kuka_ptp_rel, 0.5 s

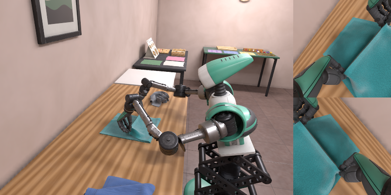R joints 88 32 -56 90 62 -98 36, 595 -115 850, -32 -5 -95, 93 18 -33, 0, tips 14 47 123, 23 54 127, 4 44 122, -12 47 122, -28 49 109. L joints 86 27 -51 84 58 -99 24, 613 115 849, -32 11 -94, -89 30 34, 0, tips 16 -43 125, 22 -53 126, 5 -51 126, -12 -47 122, -28 -49 110. Torso joints 122. Base. Camera 298 1209 1540, 18 -90 -39, -98 -21 3

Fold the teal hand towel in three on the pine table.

R: PTP_REL {A1 0.24, A2 -3.02, A3 -1.17, A4 -6.62, A5 0.48, A6 -0.47, A7 -2.68}
L: PTP_REL {A1 1.01, A2 -3.16, A3 -1.42, A4 -7.59, A5 0.15, A6 -0.36, A7 -2.95}
